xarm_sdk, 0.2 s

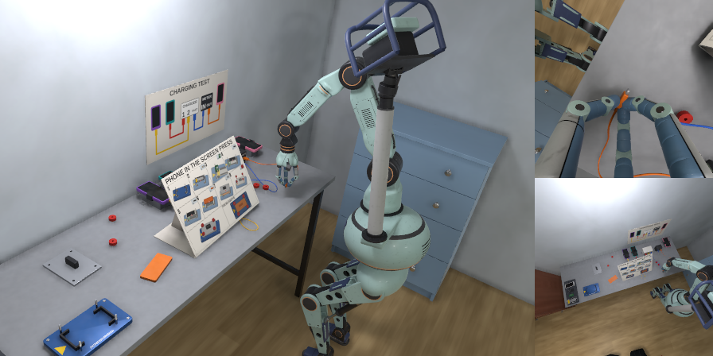R 337 65 72, -11 1 -99, 99 7 -11, 2, tips 0 -14 147, 5 3 144, -6 3 145. Base. Camera -389 1551 1072, 41 -75 -51, -84 -54 11
arm.set_servo_cartesian([336.6, 64.9, 72.3, -173.5, -0.9, 93.9])
arm.set_gripper_position(12)
arm.move_thumb(0.0, -14.3, 146.6)
arm.move_index(5.4, 2.9, 144.5)
arm.move_middle(-5.8, 3.1, 144.6)
base.move(0.0, 0.0, 0.0)

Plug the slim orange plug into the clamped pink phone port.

arm.set_servo_cartesian([347.1, 27.2, 93.5, -171.0, -3.8, 75.0])
arm.set_gripper_position(44)
arm.move_thumb(0.0, 6.3, 134.7)
arm.move_index(-11.1, -9.0, 131.6)
arm.move_middle(11.7, -9.9, 130.4)
base.move(0.2, 0.0, 0.0)
